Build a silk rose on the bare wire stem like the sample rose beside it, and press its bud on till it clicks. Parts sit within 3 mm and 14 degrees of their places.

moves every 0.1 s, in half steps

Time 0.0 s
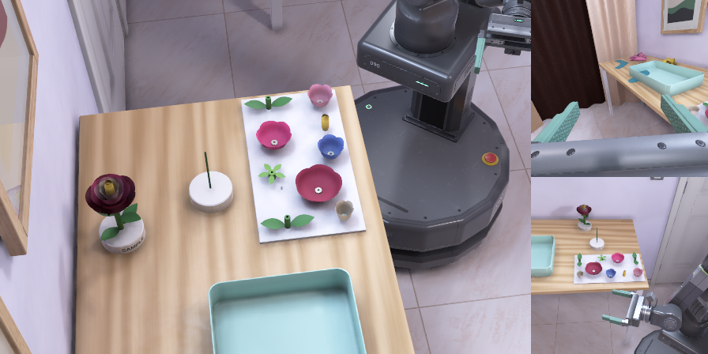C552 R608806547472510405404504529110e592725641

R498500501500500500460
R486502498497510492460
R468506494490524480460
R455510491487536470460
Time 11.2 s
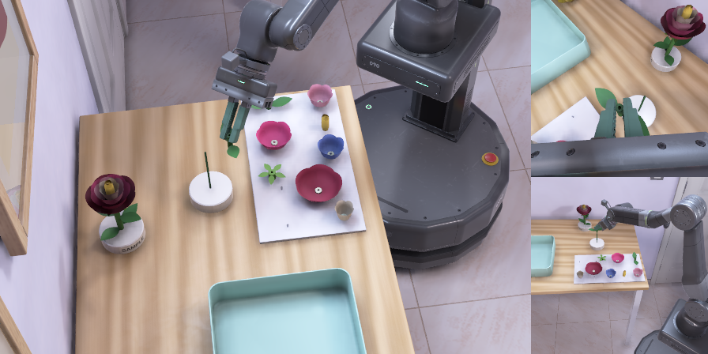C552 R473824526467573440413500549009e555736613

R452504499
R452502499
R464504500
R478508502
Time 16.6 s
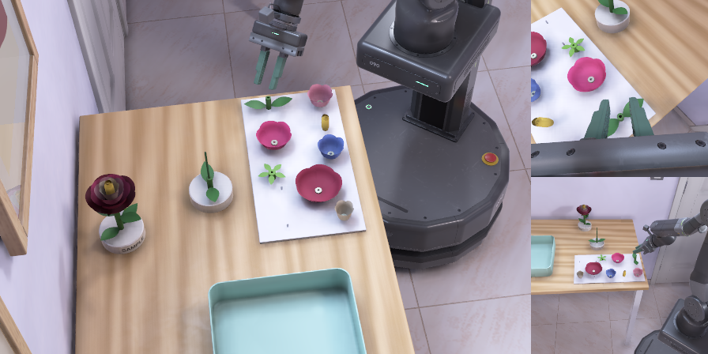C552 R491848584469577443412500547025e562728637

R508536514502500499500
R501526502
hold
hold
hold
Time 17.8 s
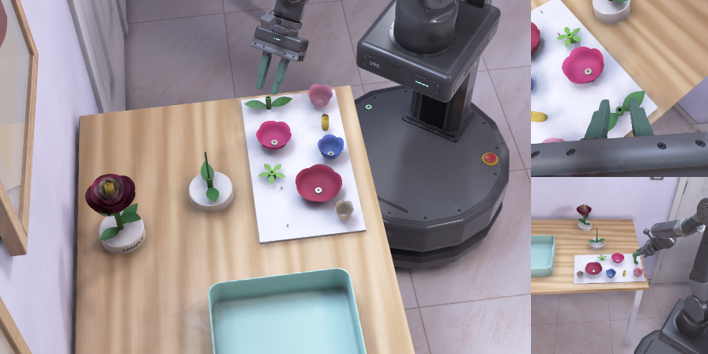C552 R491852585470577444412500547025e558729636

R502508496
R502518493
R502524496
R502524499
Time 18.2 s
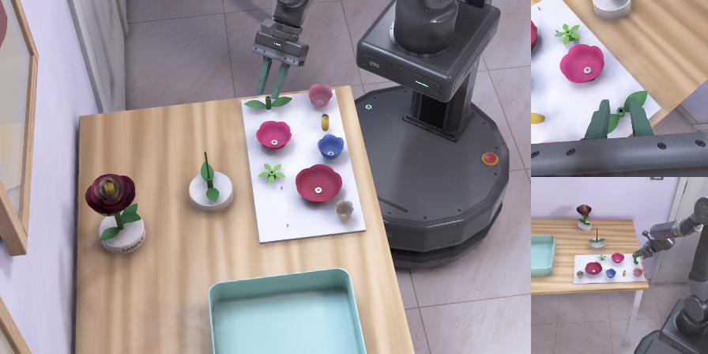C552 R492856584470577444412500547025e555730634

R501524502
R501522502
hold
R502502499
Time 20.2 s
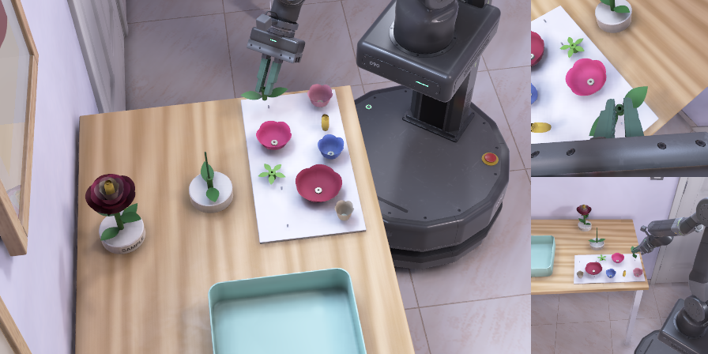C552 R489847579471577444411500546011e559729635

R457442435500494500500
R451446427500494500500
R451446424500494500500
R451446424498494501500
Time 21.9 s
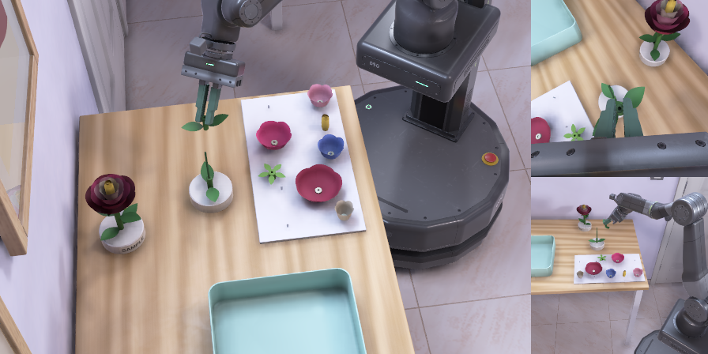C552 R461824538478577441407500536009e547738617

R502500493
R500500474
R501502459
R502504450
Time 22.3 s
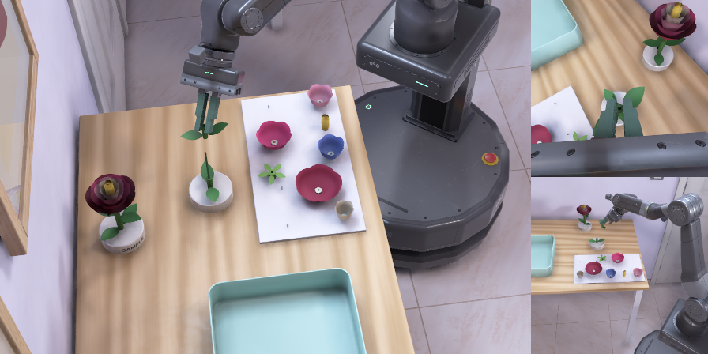C552 R461825532478578441407500536009e546739614

R503502455
R503506468
R502510483
R501510494
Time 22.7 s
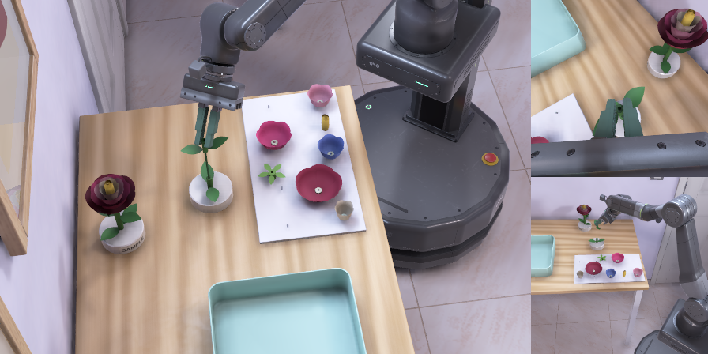C552 R461826525478577441407500536009e544742609

R500508500
R501504502
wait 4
R502498503
hold
hold
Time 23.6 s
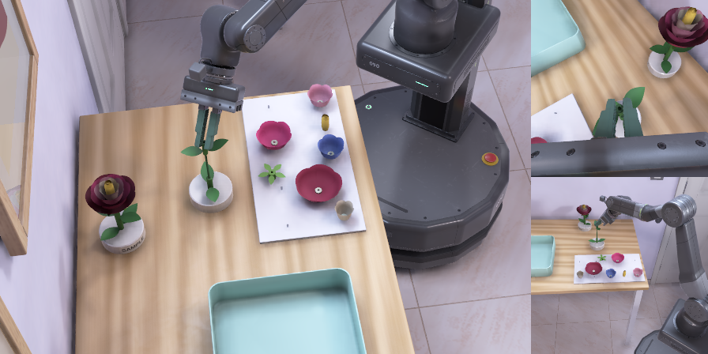C552 R461827525477577441407500536009e544742609

R502516503
R502536503
R501552502
R501556502
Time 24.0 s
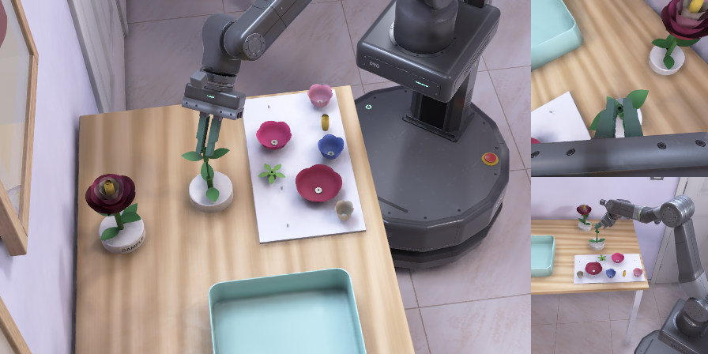C552 R461834525477577441407500536009e542744607

R502556503
R502548503
R502536503
R502524503500500500517
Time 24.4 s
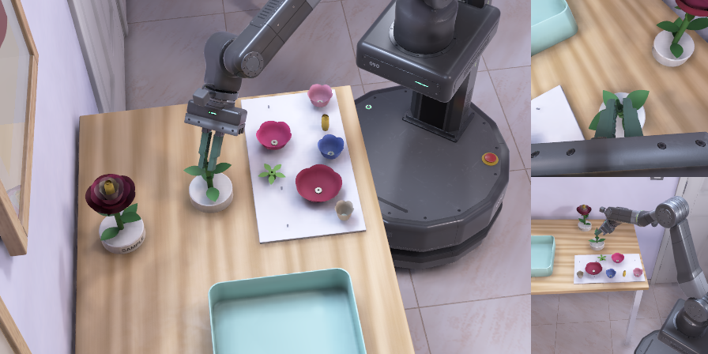C552 R461845525478577441407500536009e539747604

R502510503
hold
hold
hold
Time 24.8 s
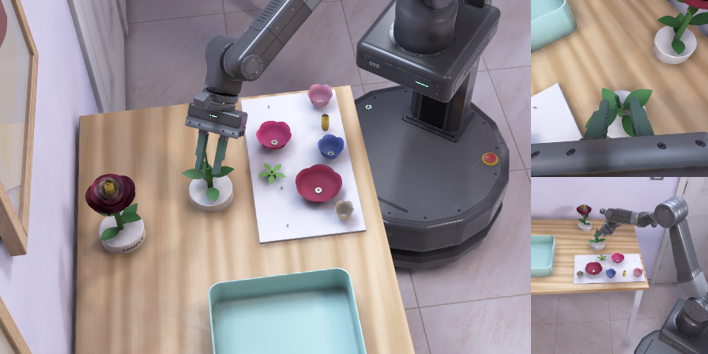C552 R461847526478577441407500536026e538748604

R502498499
hold
hold
hold
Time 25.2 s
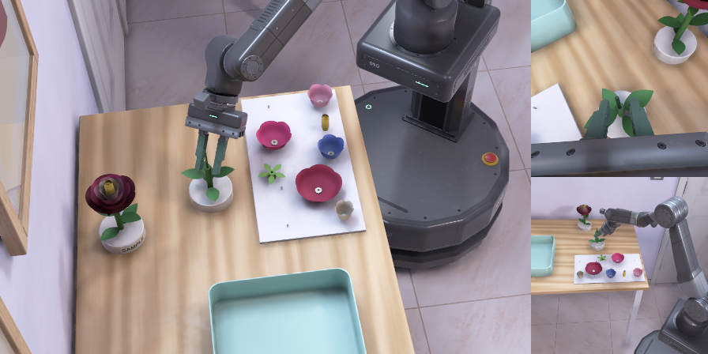C552 R461847526478577441407500536026e538748604

R505484514
R514468527500500500540
R526454540500498500540
R539454543498494501540
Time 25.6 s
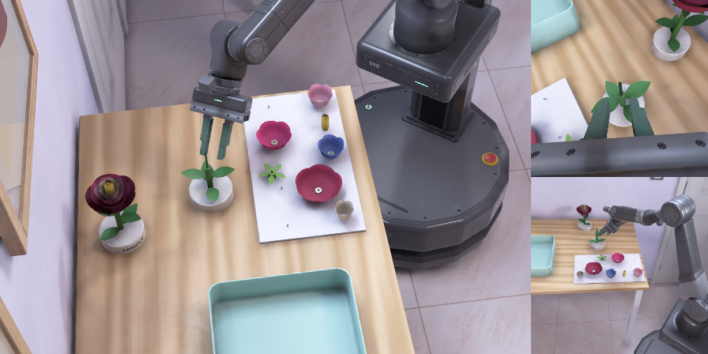C552 R465840532478577440406500535026e542743609

R562482528498486501540
R585518508497478500540
R595538495497474500527
R592540495498474501500
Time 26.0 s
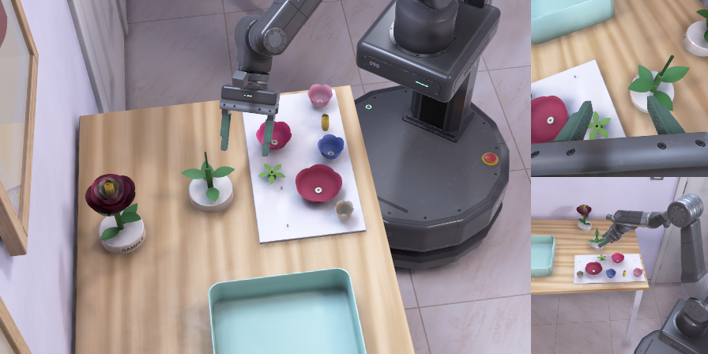C552 R480843534486576436402500521073e548739613

R580546496498478501500
R564552498497482500500
R536550500
R511538501
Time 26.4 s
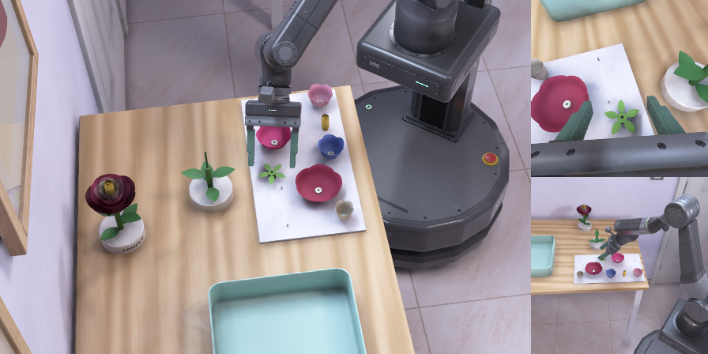C552 R494854533494575434400500509073e548740611

R503520500
hold
hold
hold
R498514501500498500500
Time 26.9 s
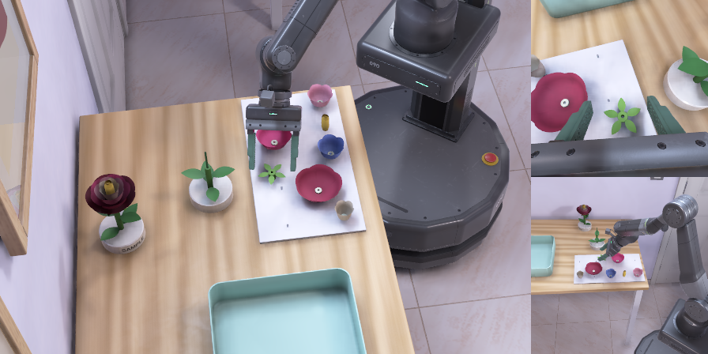C552 R494856533494575434400500509073e547741609

R498530501
R498536501
R501528502
R501516502
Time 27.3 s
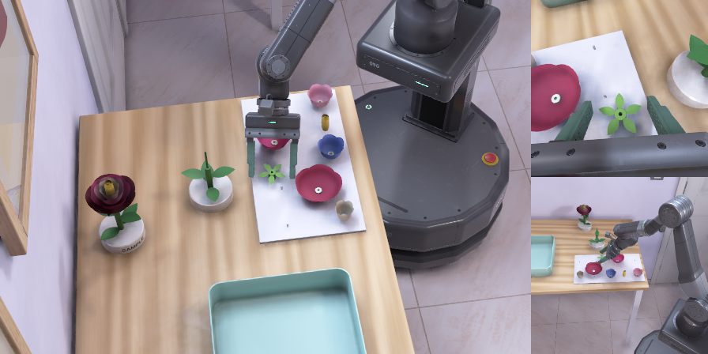C552 R493863533495575434400500508073e543744607

hold
hold
R503498500500500500480
hold
R501498502
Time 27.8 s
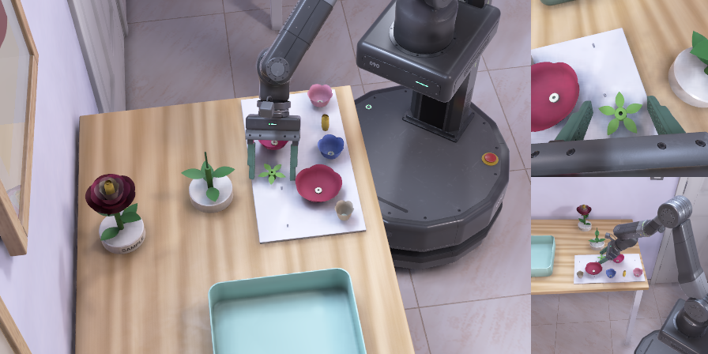C552 R494864533495575434400500508073e542745606

hold
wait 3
R501498502500500500494
hold
hold
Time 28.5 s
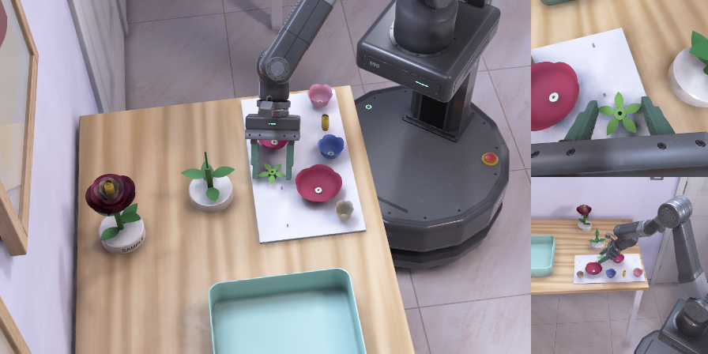C552 R493864533495575434400500508058e542745606

R503484500
R502466499
R497446500
R490434497500502500500
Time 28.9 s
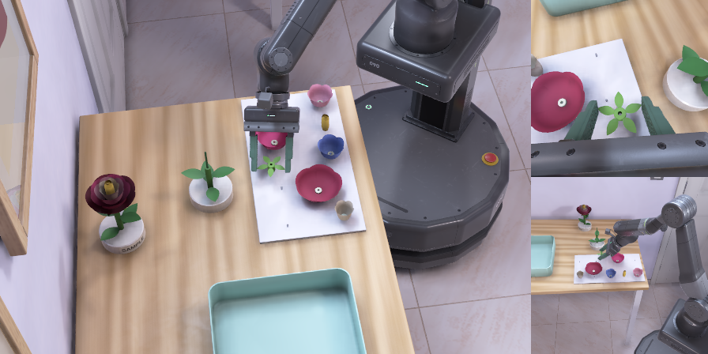C552 R493855533495575434400500508058e545742609

R476428496500510500500
R460426491500520500500
R446430486498528501500
R435434482498532501500
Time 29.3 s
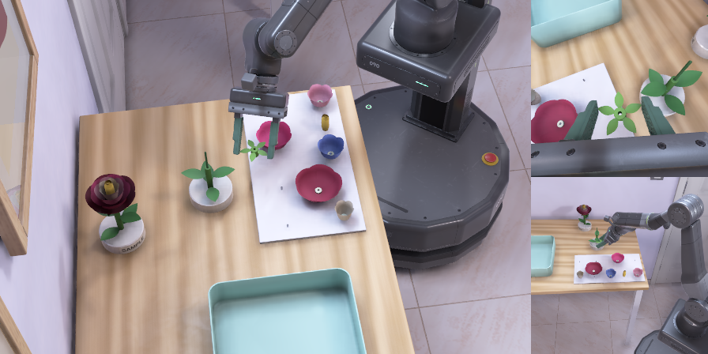C552 R483840530484575436403501524058e550738613

R430436481500532500500
R428438482500532500500
R429448484498532501500
R435460485498528501500
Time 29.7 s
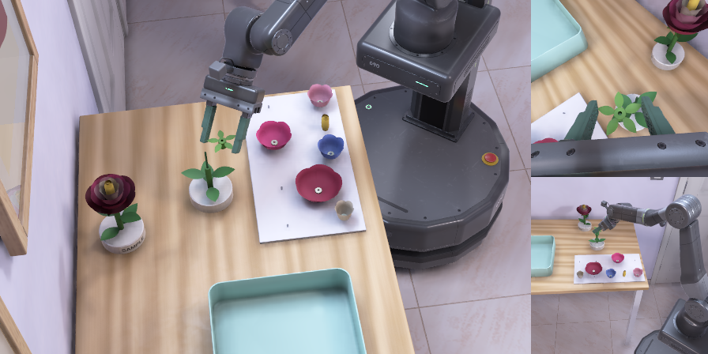C552 R467828526470575441411501546058e550739611

R449480486498516501500
R463496491
R480502497
hold
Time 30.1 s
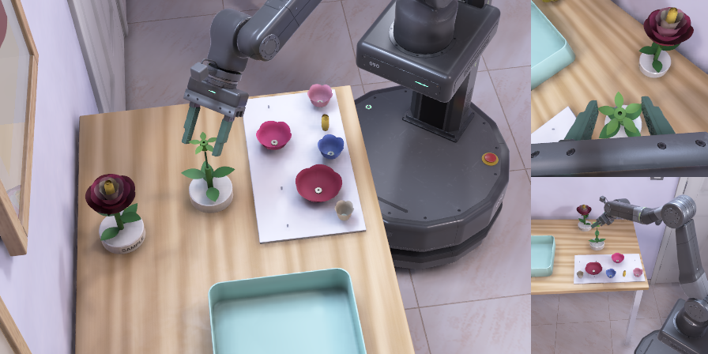C552 R460827524467575442413501550058e546742608

hold
hold
R503508500
R503516500
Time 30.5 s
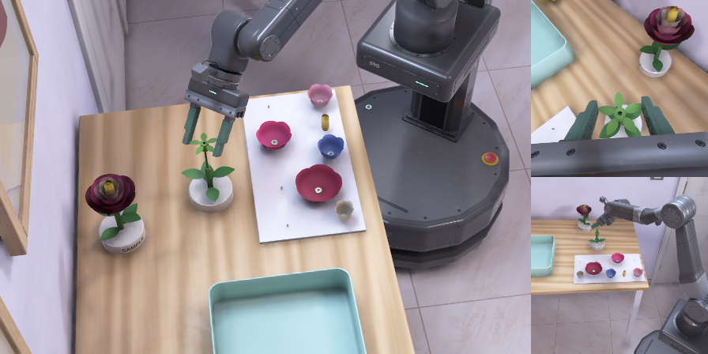C552 R460828524467575442413501550058e546742608

R503516500
R503512500
hold
R503502500
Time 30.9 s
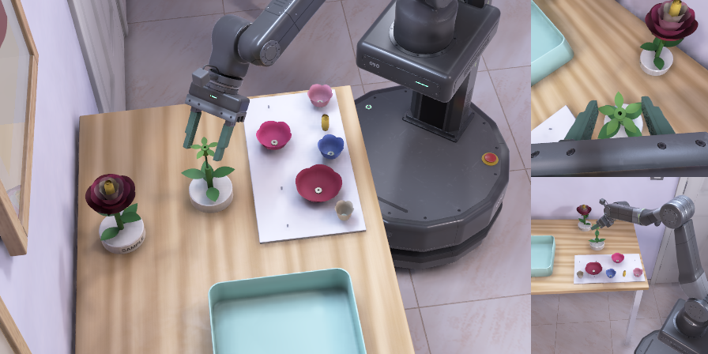C552 R460831524467575442413501550058e545743607

hold
hold
R502516503
R502532503
R503540500
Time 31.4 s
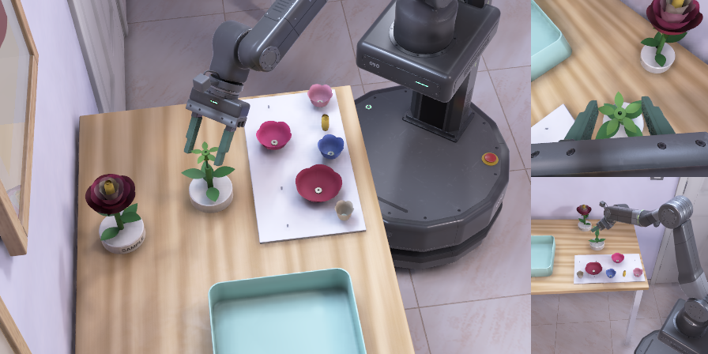C552 R460836524467575442413501550058e544744606

R501538502
R501530502
R502518503500500500511
R504508502
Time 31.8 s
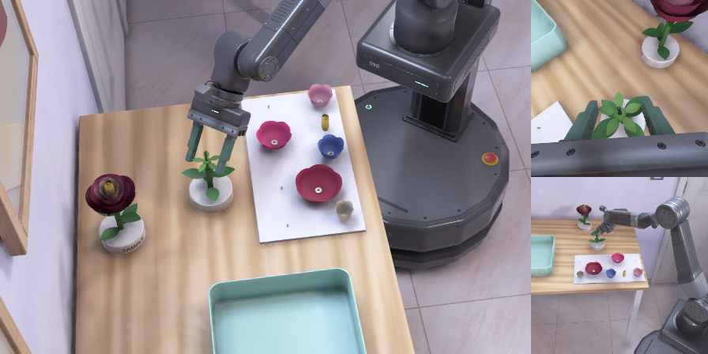C552 R460841524467575442413501550058e542746604

R503502500
hold
hold
R501498502
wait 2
R501476502
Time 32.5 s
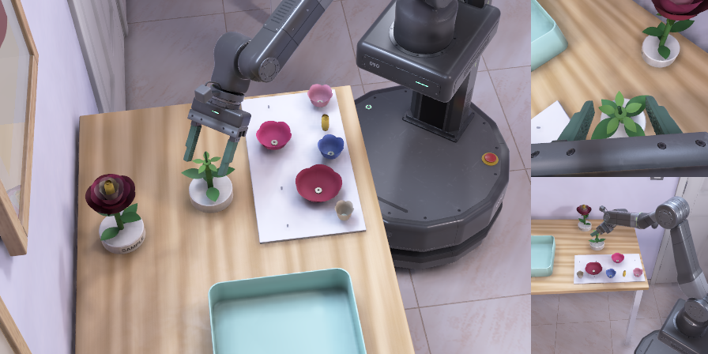C552 R461842524467575442413501550069e542746604

R503454500
R508434501
R518430501500498500539
R534446502500488500500
